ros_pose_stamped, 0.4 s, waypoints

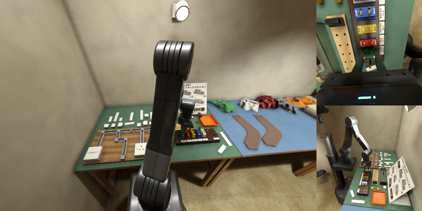R 401 -219 102, 0 0 -100, -100 -2 0, 34. Base. Camera -83 -7 705, 79 -6 -61, -7 -100 0
pose: {position: {x: 0.4007, y: -0.2189, z: 0.1017}, orientation: {x: 0.713, y: -0.701, z: 0.003, w: 0.000}}
gripper: {position: 0.0336}
base: {forward: 0.0000, left: 0.0000, turn_left: 0.000}

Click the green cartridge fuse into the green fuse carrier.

pose: {position: {x: 0.4000, y: -0.2192, z: 0.0905}, orientation: {x: 0.713, y: -0.701, z: 0.002, w: 0.000}}
gripper: {position: 0.0239}
base: {forward: 0.0000, left: 0.0001, turn_left: 0.000}
